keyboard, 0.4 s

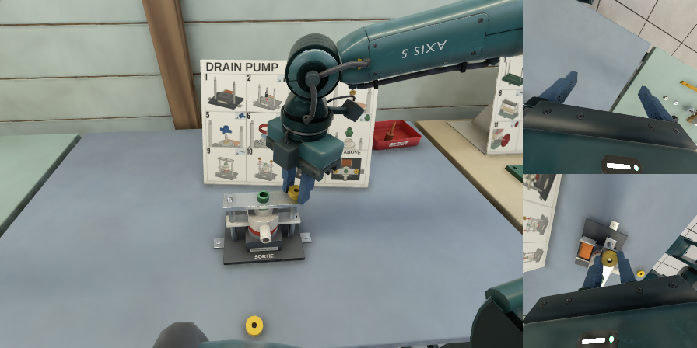R 60 316 311, -1 100 0, 64 0 -77, 26. L -436 250 181, 0 100 0, -96 0 -27, 110. Base. Head -16 42. Camera 1264, 0 67 75, 100 0 0

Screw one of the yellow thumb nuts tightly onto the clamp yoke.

R> s1 e31 x26
